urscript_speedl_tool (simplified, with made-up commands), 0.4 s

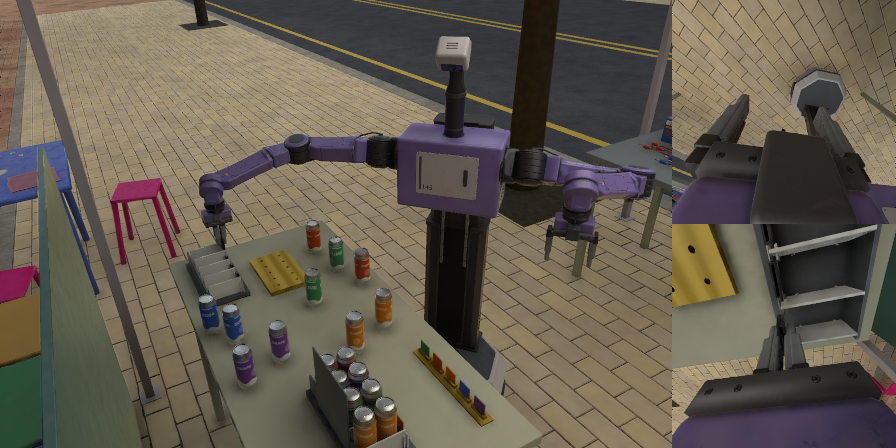R -461 958 1617, 0 100 0, -89 0 -45, 10. L 578 826 1212, 0 100 0, -92 0 40, 94. Base. Camera 1057, -3 49 87, 100 6 0

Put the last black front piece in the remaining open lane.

right: speedl(in_tool([0.000, -0.001, 0.102, 0.00, 0.00, 0.00]), a=5)
right: rq_move(255)
left: speedl(in_tool([0.000, 0.000, 0.000, 0.00, 0.00, 0.00]), a=5)
left: rq_move(0)
set_base([0.000, 0.000, 0.000])
